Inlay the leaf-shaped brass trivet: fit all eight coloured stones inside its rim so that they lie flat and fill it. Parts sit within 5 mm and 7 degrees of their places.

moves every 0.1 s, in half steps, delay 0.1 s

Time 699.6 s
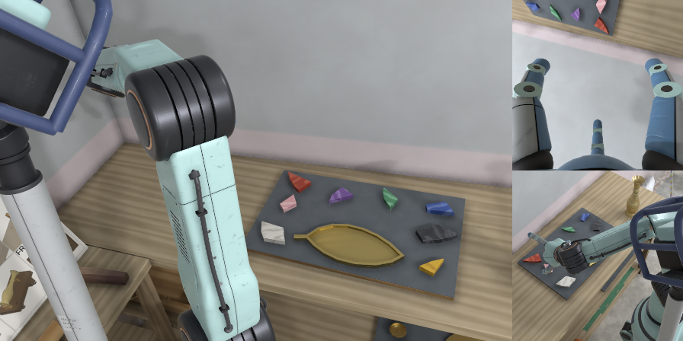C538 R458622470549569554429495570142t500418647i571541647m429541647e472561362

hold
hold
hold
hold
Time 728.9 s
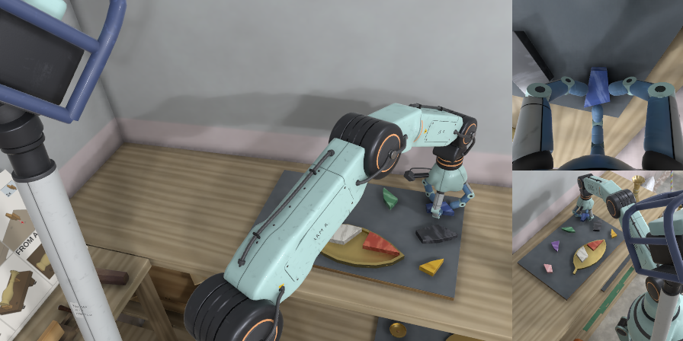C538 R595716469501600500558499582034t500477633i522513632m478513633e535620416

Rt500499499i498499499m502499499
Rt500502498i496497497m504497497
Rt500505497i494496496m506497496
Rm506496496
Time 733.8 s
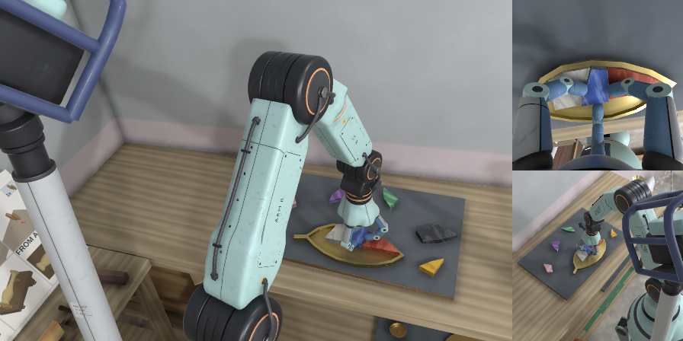C538 R537714446500600503538503408031t500475632i520512632m481512632e504581405

hold
Rm497501500
Rm498501500
R500494500
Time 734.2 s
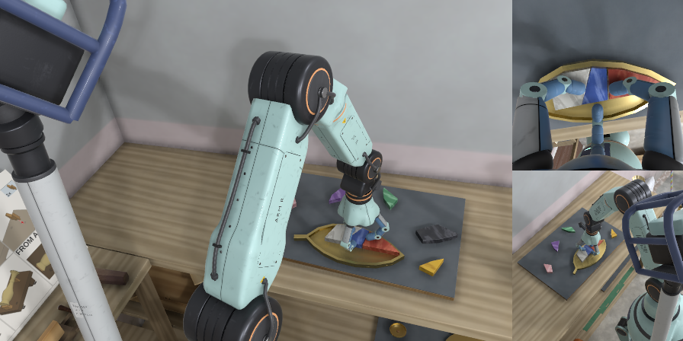C538 R537714447500600504538503408037t500472632i523513632m478513632e504581405

R499488501500498500500
R499480510500494500500t500501500
R497474525500490500500t500499500i502501500m498501500
R496472558499480499500
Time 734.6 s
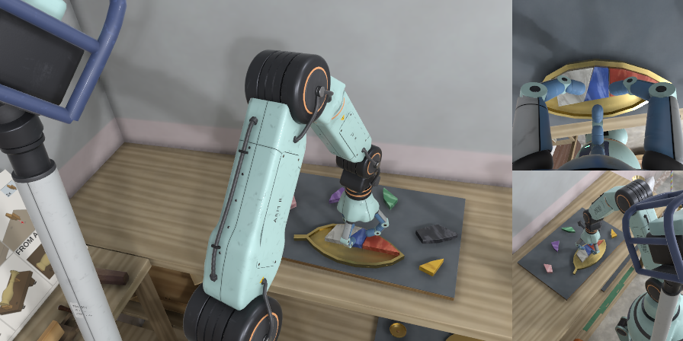C538 R537711448500600504541503409038t500472632i523513632m477513632e503580404

R493474586499468499500
R490486606497460500500
R489498613497456500500
R490510617499454499500
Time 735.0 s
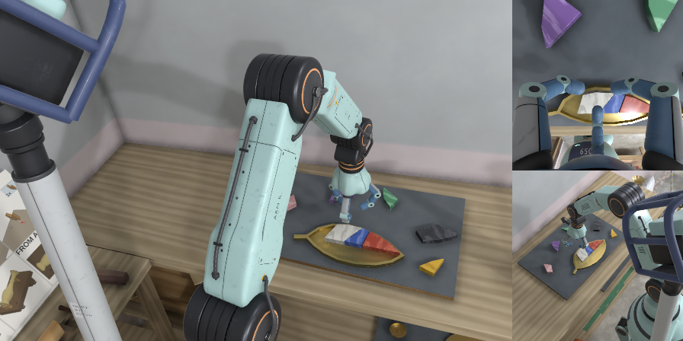C538 R536707467500600502562501422041t500471632i525514632m475514632e502584410

R490518612499458499500
R492522591499466499500
R494522565500476500500
R496518535501486501500
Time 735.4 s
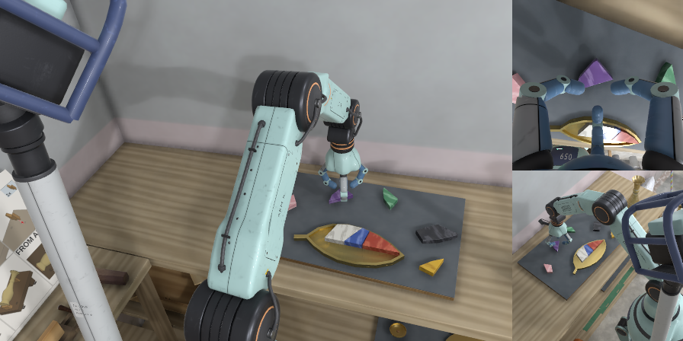C538 R534710489500600499582499443041t500471632i525514632m475514632e503598423

R500512511
hold
R500500500501500499500
hold
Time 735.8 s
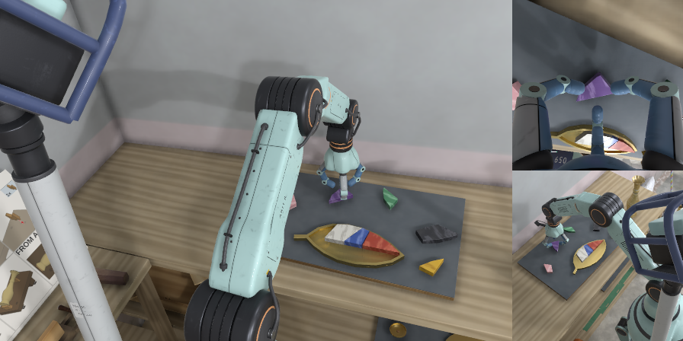C538 R534712492500600500584500446041t500471632i525514632m475514632e503602427

R500500500
hold
R501506499
R501512499
R500516500
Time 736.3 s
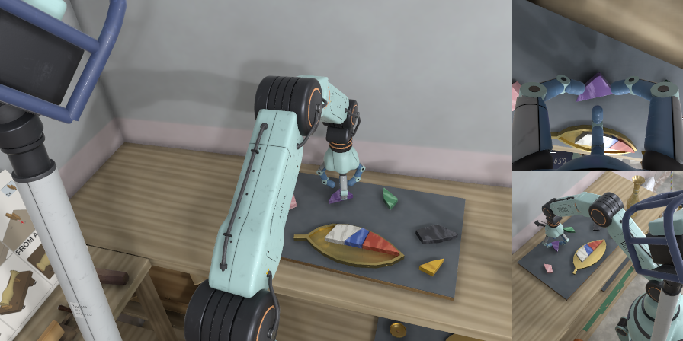C538 R534713492500600500584500446041t500471632i525514632m475514632e503602427

R500516500
R500512500
R500508500t500506500i496498500m504498500
R500506500
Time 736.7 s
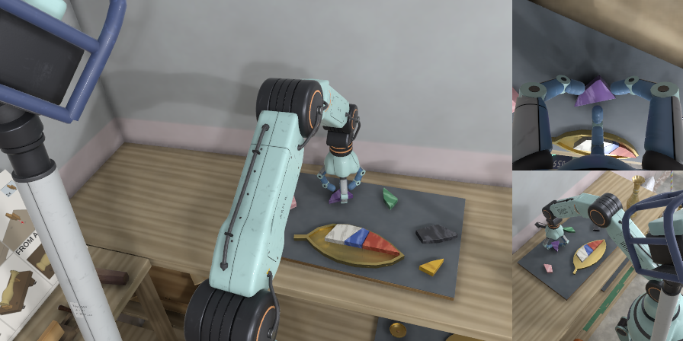C538 R534716492500600500584500446041t500471632i525514632m475514632e504604427

Ri496498500
R500500500t500503500i496498500m504498500
Rt500497500i496498500m504498500
Rt500497500i496498500m499500500
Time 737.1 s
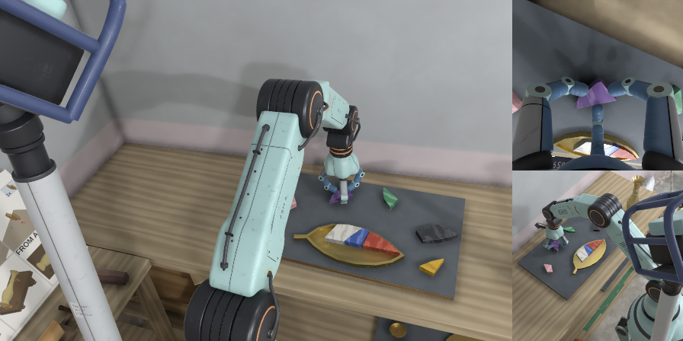C538 R534716492500600500584500446032t500477633i521512632m479512632e504604428

Rt500499500i499500500m501499500
Rt500503499i497498498m503498498
Rt500505498i497498497m505497497
Rt500505498i496497497m506497497
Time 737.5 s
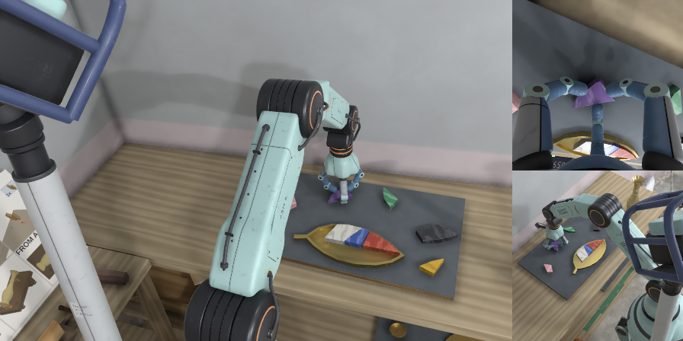C538 R534716492500600500584500446031t500475633i519511632m479512633e504604428

hold
R500494500
R500486500
R500476500500498500500
R500468500
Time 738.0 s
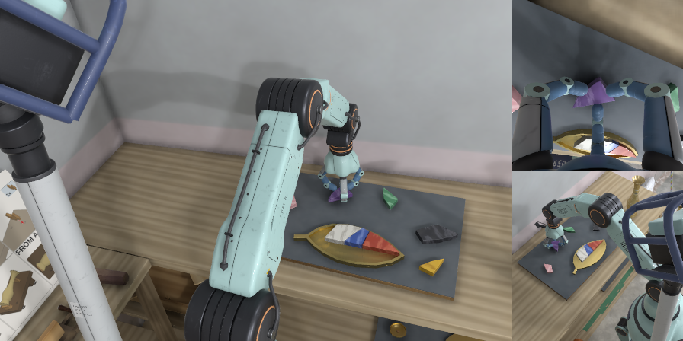C538 R534714492500600500584500446030t500476633i519511632m479512633e503603427

R501462496500496500500
R503458492500490500500t500505497i494497497m507496496
R504462482500478500500t500506497m508495496
R507468470499464501500i493496497
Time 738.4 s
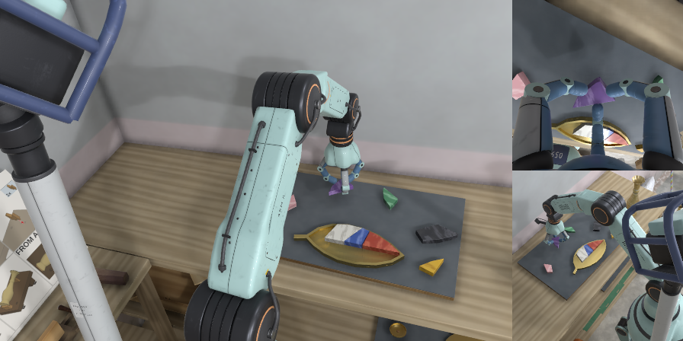C538 R534706491501600500588500452030t500476633i519511632m479512633e502599424

R510476456499446501500
R513484445500432500500i493496496m508495495
R517492435500420500500
R517498426500410500500
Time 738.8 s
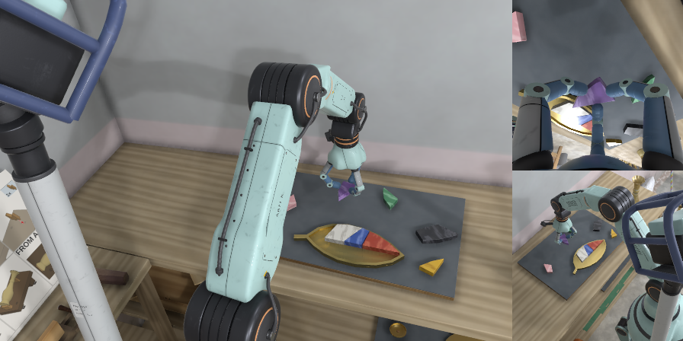C538 R536702480500600500600500493030t500476633i518511633m479512633e502591418

R518500425500406500500
R517498424500404500500
R517498424497404500500
R517500424499404499500
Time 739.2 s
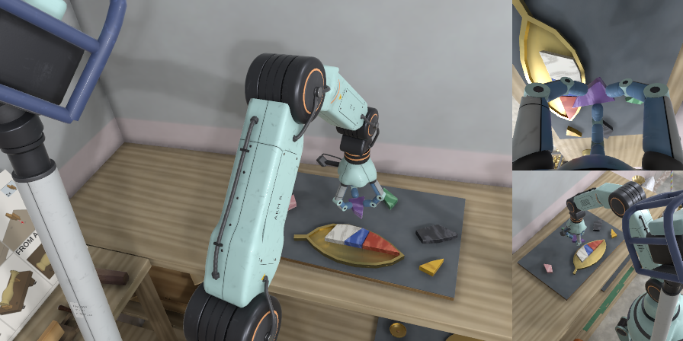C538 R540702464500600501580499559030t500476633i518511632m479512633e503584409

R518502425499404499500
R518502422499404499500
R517506426497410500500
R515514433497414500500
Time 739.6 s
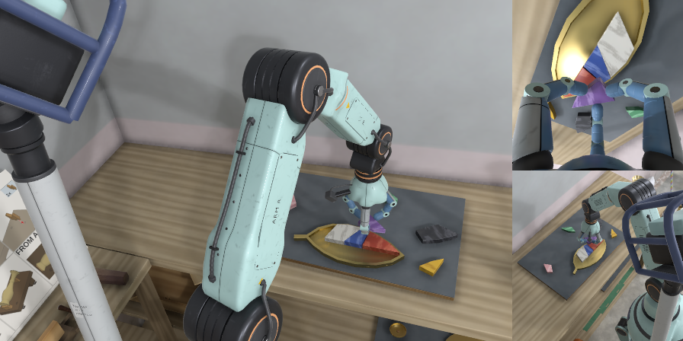C538 R544702445500600501514499599030t500476633i518511632m479512633e503577400

R514522443499426499500
R511524452500440500500
R507524465500456500500
R506524477499472499500
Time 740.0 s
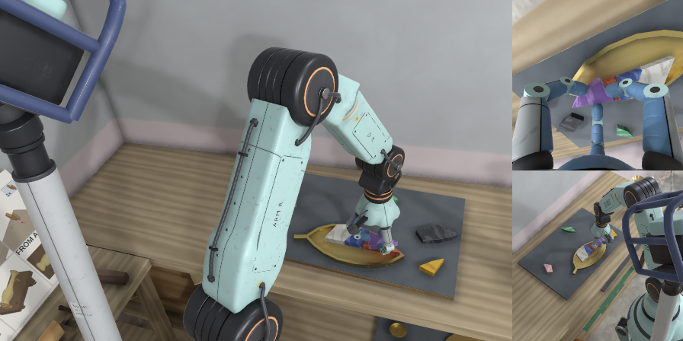C538 R546707435500600501471499596030t500476633i518511632m479512633e505577398

R501518490499486499500
R500512497
hold
hold
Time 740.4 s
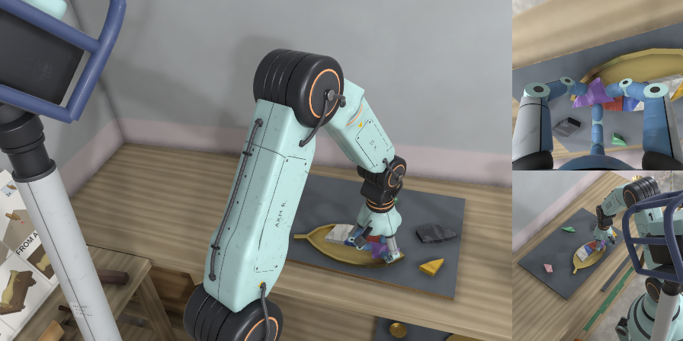C538 R547710433500600501462499593030t500476633i518511632m479512633e507578398

hold
R499500499500496500500
R496504499499492501500
R496506499499492501500
R499508499
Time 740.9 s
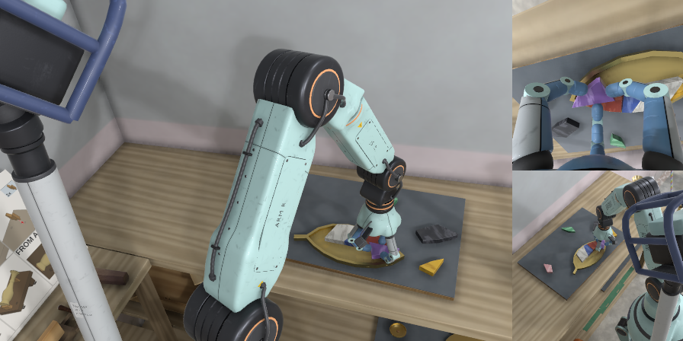C538 R546711433500600501459499591030t500476633i518511632m479512633e507578399

R500508500
R501508504
R501508504
R501508501
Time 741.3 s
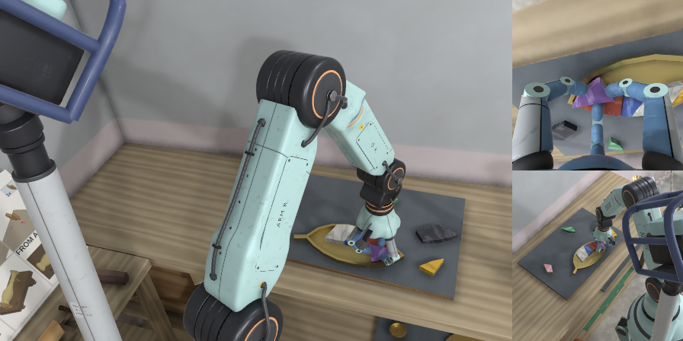C538 R546713433500600500458500591030t500476633i518511632m479512633e508580400

R500506500
hold
hold
hold
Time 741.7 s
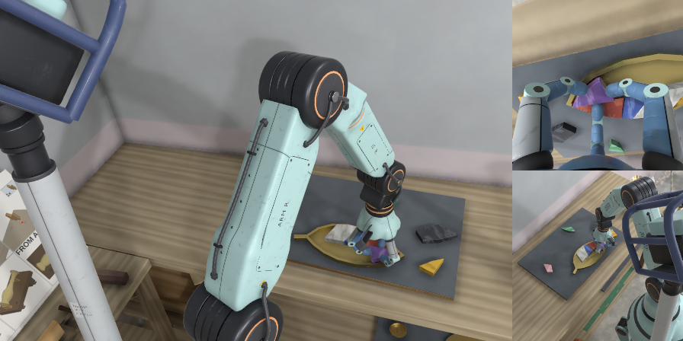C538 R546714433500600500458500591030t500476633i518511632m479512633e509580400

R503500497
R506500497t500505497i496497497m507497496
Rt500502499i498499499m502499499
Rt500499500i501501500m499500500
Rt500496500i503502500m497501500
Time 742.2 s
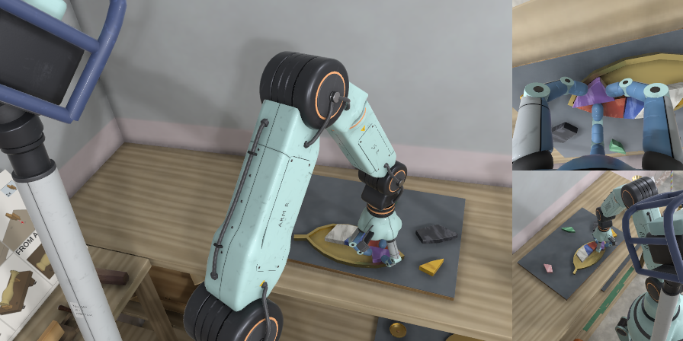C538 R547714433500600500458500591030t500476633i518511633m479512633e509580400

Rm496502500
Ri504502500m498502500
Rt500499500i503501500
Rt500501500
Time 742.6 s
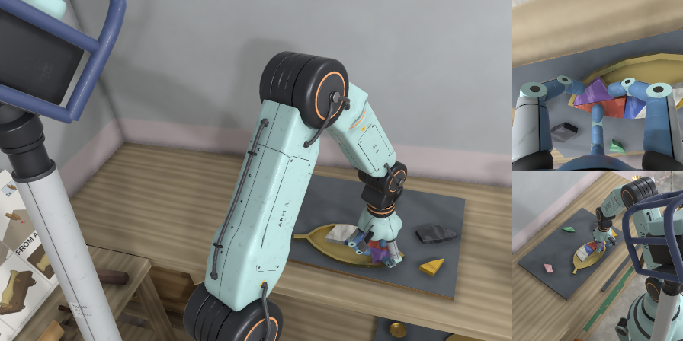C538 R547714433500600500458500591037t500472633i521513633m476513633e509580400

hold
R500494500
R499488501
R492480509
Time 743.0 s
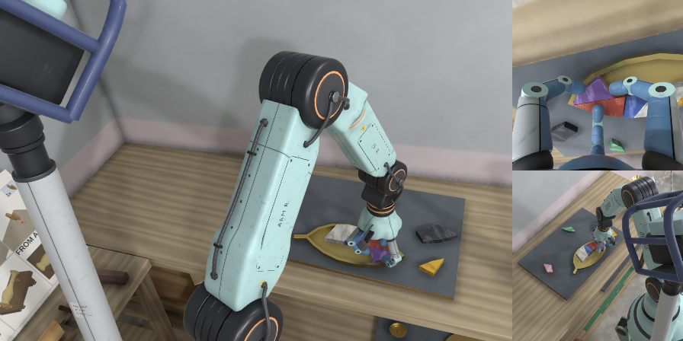C538 R547713433500600500458500591038t500473633i523513633m477514633e509580400

R482472521500504500500t500498500i502501500m498501500
R462468541500508500500
R444470560500512500500
R425476578500516500500
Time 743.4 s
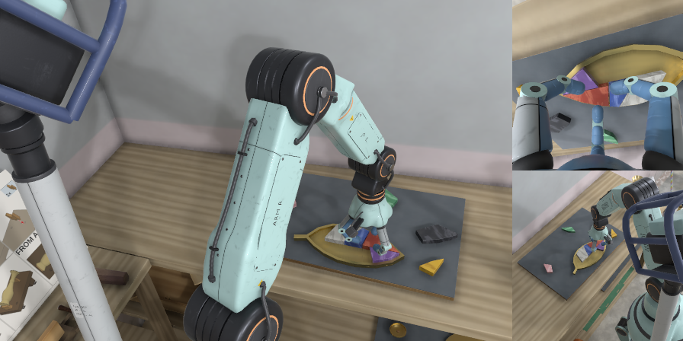C538 R541707440500600500462500592041t500471633i524514633m475515633e504578399

R414482592500520500500
R408490598500522500500
R408500598501522501500
R407508599501522501500
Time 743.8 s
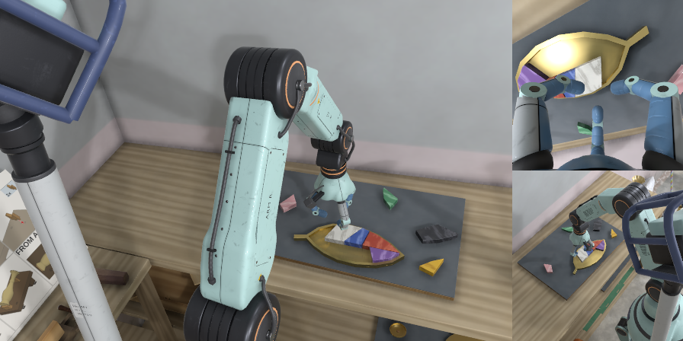C538 R523704460501600500476501597042t500471633i525514633m475515633e496578405

R410514596501520501500
R415522591501518501500
R422526581503518500500
R442526561503514500500
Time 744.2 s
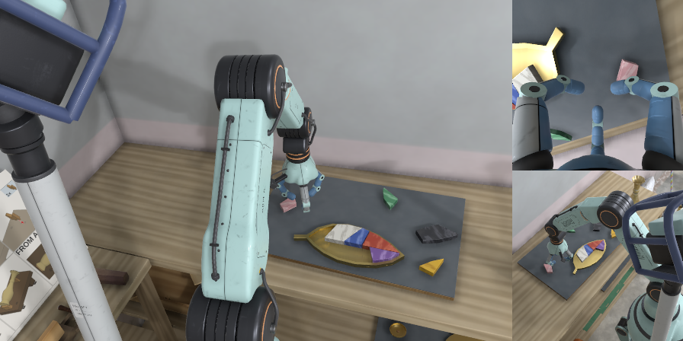C538 R504707480501600500491501600042t500471633i525514633m475515633e489585417

R462524541501508501500
R482520521501504501500
R494514506
R500506500
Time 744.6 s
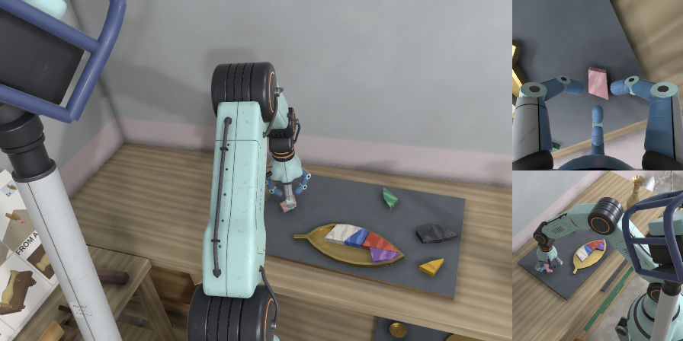C538 R497712488501600500497500600042t500471633i525514633m475515633e485592424

R500502500501500501500
hold
hold
R501506499
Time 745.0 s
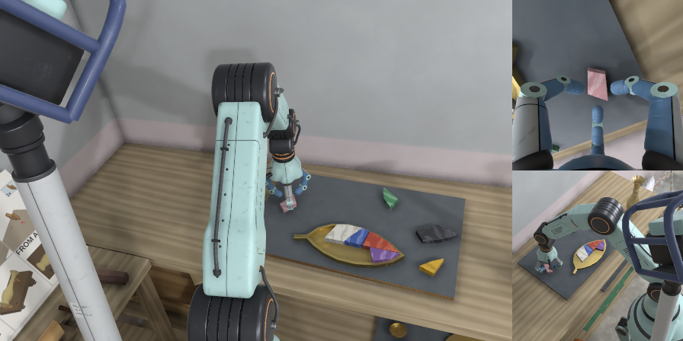C538 R496712488500600501497499600042t500471633i525514633m475515633e485592424

R503512500
R501516501
R500514500
R500512500
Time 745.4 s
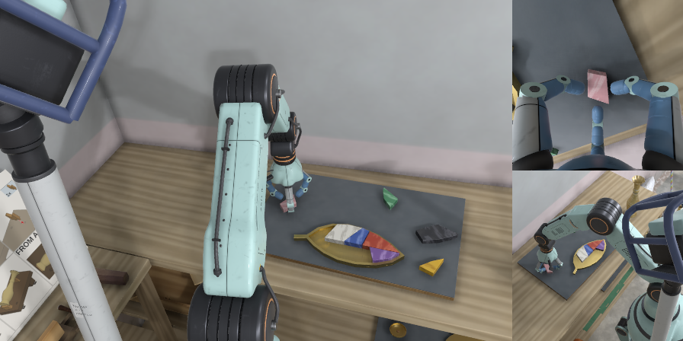C538 R497715488500600500497500600042t500471633i525514633m475515633e486593425

R500508500t500506500i496497500m505497500
R500504500
Ri496497500
Rt500503500i495498500m505497500
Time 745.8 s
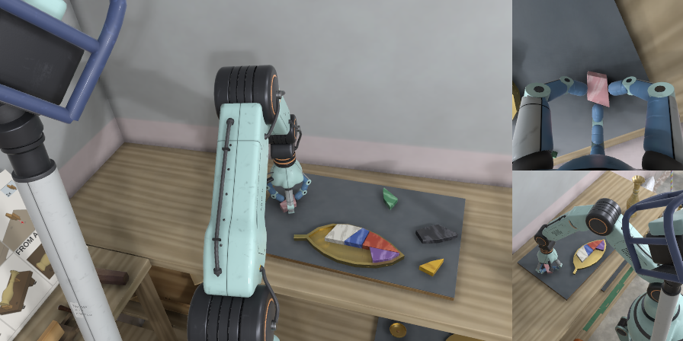C538 R497716488500600501497499600033t500476633i522512633m478513633e486594426

Rt500498500i499500500m502498500
Rt500500498i497498498m504498497
R500502500t500502497i494496496m506497495
Rt500503498i495497497m505497496
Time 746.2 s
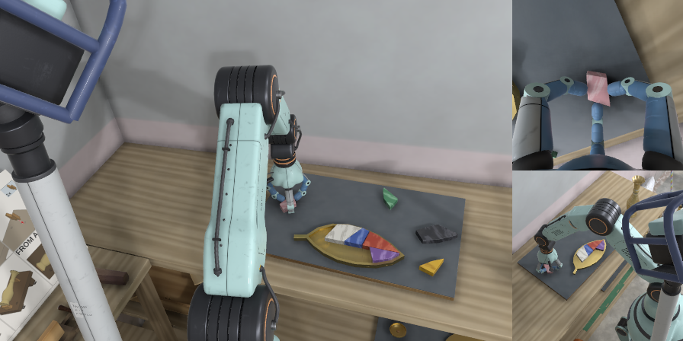C538 R497716488500600501497499600031t500475633i521512633m481511633e486594425

hold
R500494500m504498498
R500486500
R500476500t500504498i494497497
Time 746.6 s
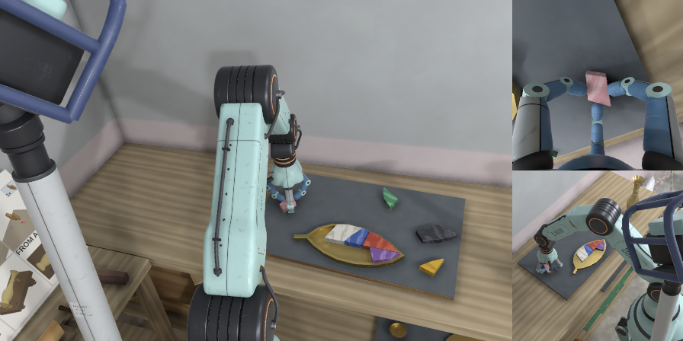C538 R497715488500600501497499600031t500475632i521512633m481511632e486593425

R501468499500498500500m504498498
R506462492500494500500i494496496
R517460480500488500500t500505498i493496496m505497498
R538462456500474500500
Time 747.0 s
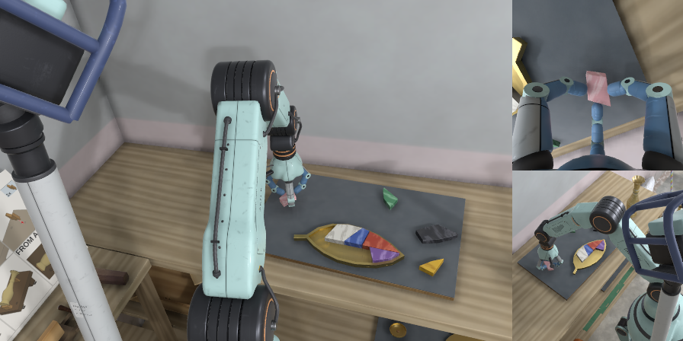C538 R498708487500600501494499600031t500475632i521512633m481511632e485590422

R558466431500460500500
R578476408500446500500t500505497i493495495m506497496
R587486395499438499500
R592500391499436499500
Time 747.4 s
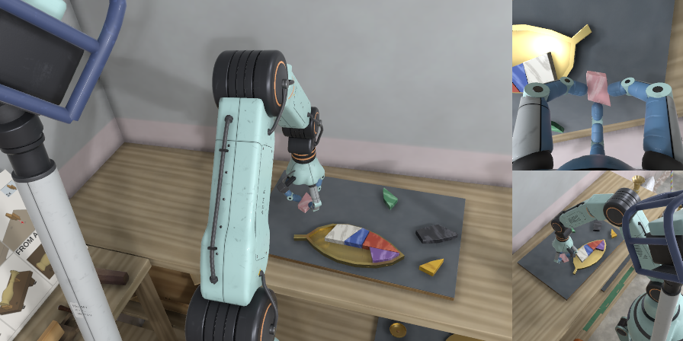C538 R511702470500600502462498592031t500475632i521512633m481511632e489581411

R592512391497436500500
R589522394497438500500
R580526402499442499500m505497498
R562526424499454499500
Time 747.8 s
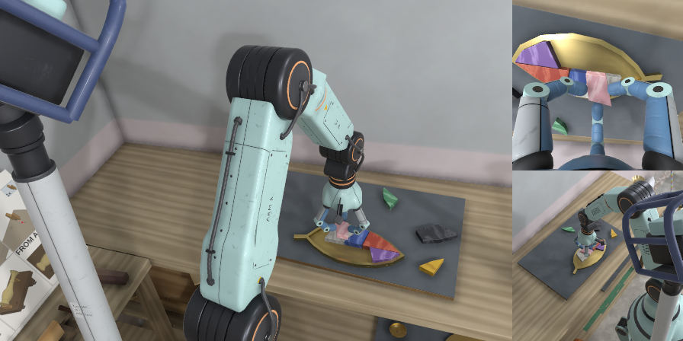C538 R530705447499600501424498565031t500475632i521512633m481511632e497576401

R544524448499468499500
R524518473499482499500
R510512490
R501506499
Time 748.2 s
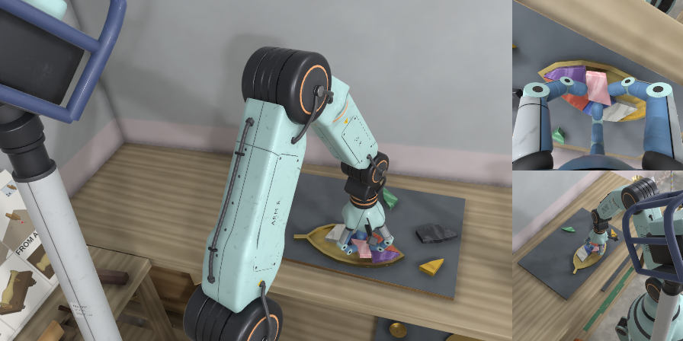C538 R538710437499600501412499547031t500475632i521512633m481510632e503577399

hold
hold
hold
R501502501500504500500
R503506503499512499500
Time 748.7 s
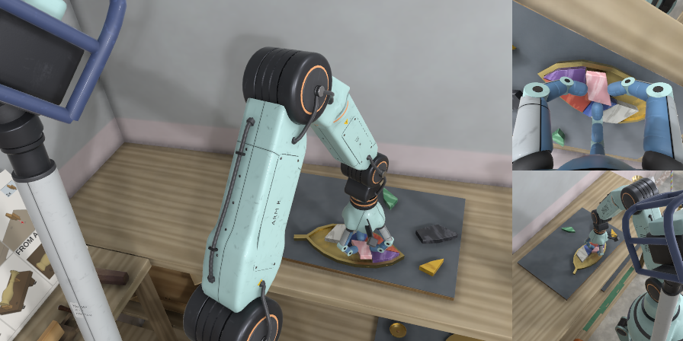C538 R538710437500600501412499548031t500475632i521512633m481510632e503577400

R503508503499514499500
R500508503
R499508501
R501508501
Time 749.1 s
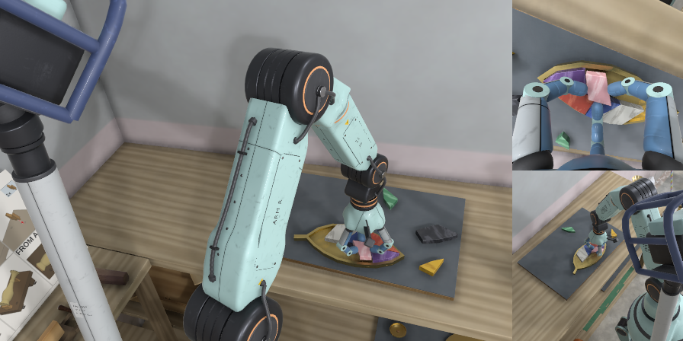C538 R539712437500600500416500554031t500475632i521512633m481510632e504578401

R501508501
R501508501
hold
Ri493494495m505498497
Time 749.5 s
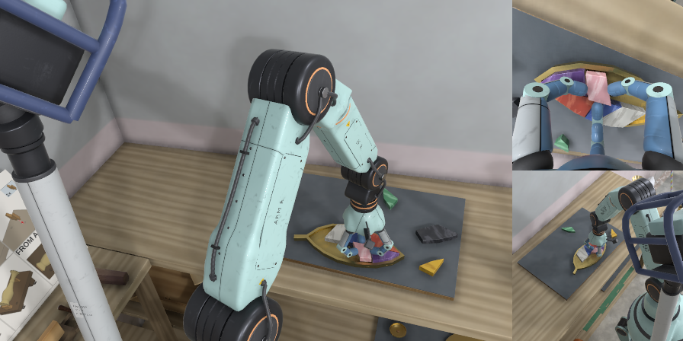C538 R539714437500600500416500554031t500475632i521512633m481510632e505579402

R500500500
hold
hold
R503500500
